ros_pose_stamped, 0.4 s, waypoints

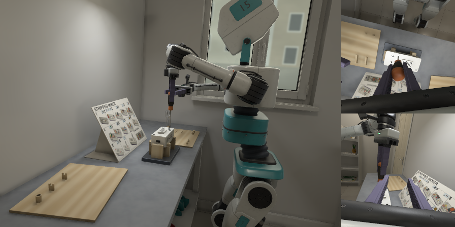R 453 -226 329, 30 95 -6, 95 -30 1, 55. L 420 -79 310, -2 0 -100, -33 94 1, 29. Base. Camera 167 1175 486, 19 -96 -20, -98 -21 6
right_pose: {position: {x: 0.4533, y: -0.2257, z: 0.3294}, orientation: {x: -0.586, y: -0.431, z: -0.555, w: 0.403}}
right_gripper: {position: 0.0550}
left_pose: {position: {x: 0.4198, y: -0.0792, z: 0.3104}, orientation: {x: 0.170, y: -0.985, z: -0.004, w: 0.010}}
left_gripper: {position: 0.0288}
base: {forward: 0.0000, left: 0.0000, turn_left: 0.000}

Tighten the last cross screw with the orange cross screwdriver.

right_pose: {position: {x: 0.4532, y: -0.2256, z: 0.3291}, orientation: {x: -0.586, y: -0.431, z: -0.555, w: 0.403}}
left_pose: {position: {x: 0.4216, y: -0.0767, z: 0.3103}, orientation: {x: 0.594, y: -0.804, z: 0.000, w: 0.010}}
left_gripper: {position: 0.0005}
